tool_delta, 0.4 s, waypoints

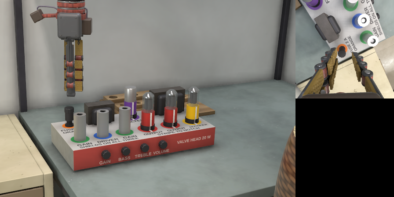R -172 342 1111, 0 100 -1, 1 -1 -100, 34. Base. Camera 505, 1 32 95, 100 -3 0

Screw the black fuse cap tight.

R566547438500500500500 B500500500
